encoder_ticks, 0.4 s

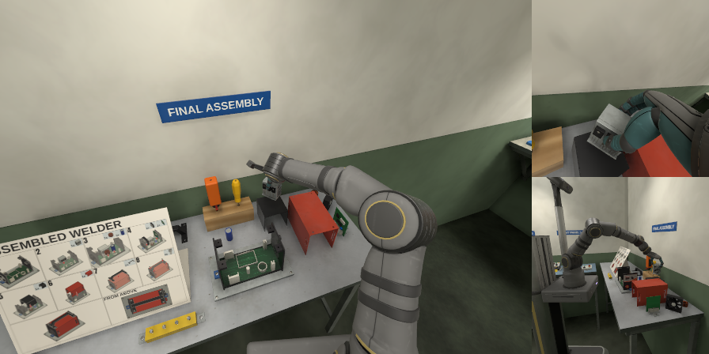R joints 30 39 58 91 -76 46 100, 619 93 189, 20 28 -94, 81 -58 0, 38, tips 13 14 104, 18 64 105, 4 65 105. Torso joints 580. Base. Camera 25 153 713, 77 -5 -64, -7 -100 0
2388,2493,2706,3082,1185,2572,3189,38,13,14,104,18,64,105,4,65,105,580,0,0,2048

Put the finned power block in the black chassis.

2499,2434,2807,3268,1187,2428,3110,23,15,43,95,17,44,100,4,54,102,581,0,0,2048
